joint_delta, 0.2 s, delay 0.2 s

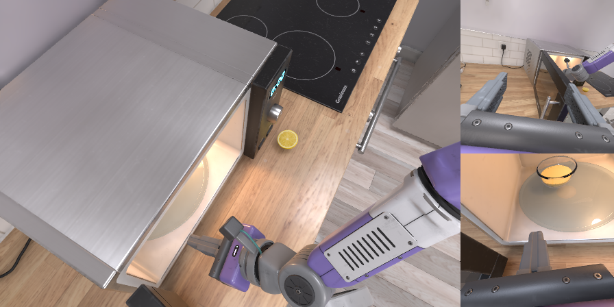R joints 62 19 35 132 30 -42 136, 444 -457 84, 65 -50 -57, -60 -80 0, 0. L joints -1 -3 -8 139 87 61 41, 374 50 298, 42 -90 -7, -90 -43 3, 94. Torso joints 272. Camera 420 -341 647, -13 -44 -89, -97 26 1

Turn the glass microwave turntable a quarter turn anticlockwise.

R491529490466505507481500 L500501501499501499500500
